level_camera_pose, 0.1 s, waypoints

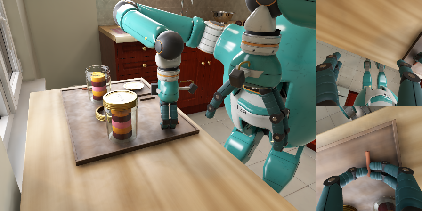R 29 354 581, -1 100 0, 17 0 -99, 3, tips 0 -12 129, 12 9 130, -12 9 130. L 171 233 387, 0 100 0, -71 0 71, 126, tips 0 75 145, 12 -74 147, -12 -74 147. Base. Camera 363, 1 45 89, 100 -2 0
R507588395499600500517500401003t500500500i500500500m500500500 L543558347500600500429500571126t500500500i500500500m500500500 B500500500

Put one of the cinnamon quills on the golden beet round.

R497577402491600498522500403000t500503499i500498499m500499499
